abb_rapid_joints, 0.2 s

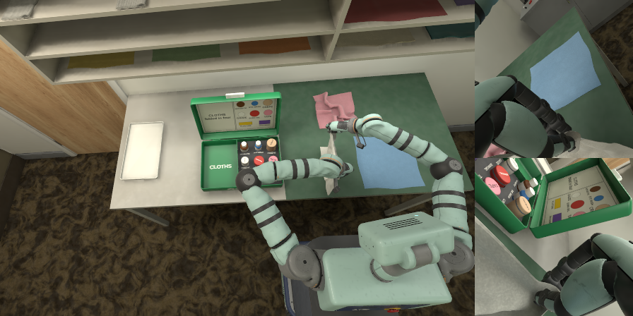R joints 93 43 -68 78 104 -50 -10, 648 -4 175, 30 8 -95, 30 94 18, 0, tips 13 29 104, 17 38 104, 4 36 104. L joints 102 56 -74 121 103 -61 38, 425 -4 195, 0 0 -100, -34 94 0, 0, tips 13 -26 104, 17 -37 104, 3 -36 104. Torso joints 181. Base. Camera 94 363 1209, 40 5 -92, -3 -100 -7
T_ROB_R: MoveAbsJ [92.9,42.9,-68.4,77.8,104.0,-49.8,-10.0], vmax, fine, tool0;
T_ROB_R: g_MoveTo 0.0;
T_ROB_R: Set_thumb [13.3,29.0,103.5];
T_ROB_R: Set_index [17.4,38.2,104.1];
T_ROB_R: Set_middle [3.7,36.1,103.9];
T_ROB_L: MoveAbsJ [102.0,55.9,-73.8,121.1,103.2,-61.0,38.4], vmax, fine, tool0;
T_ROB_L: g_MoveTo 0.0;
T_ROB_L: Set_thumb [12.7,-25.8,104.3];
T_ROB_L: Set_index [17.5,-37.3,103.8];
T_ROB_L: Set_middle [3.3,-36.2,104.2];
Set_torso [181.4];
Set_base [0.0,0.0,0.0];

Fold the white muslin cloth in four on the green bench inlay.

T_ROB_R: MoveAbsJ [90.7,44.5,-67.9,78.6,104.1,-49.1,-12.2], vmax, fine, tool0;
T_ROB_R: Set_thumb [16.0,55.4,91.4];
T_ROB_R: Set_index [15.4,21.0,93.9];
T_ROB_R: Set_middle [4.6,28.5,98.8];
T_ROB_L: MoveAbsJ [101.6,52.6,-74.9,120.0,99.6,-60.4,40.8], vmax, fine, tool0;
T_ROB_L: Set_thumb [16.1,-55.5,91.3];
T_ROB_L: Set_index [14.8,-20.1,93.3];
T_ROB_L: Set_middle [4.5,-28.7,100.0];
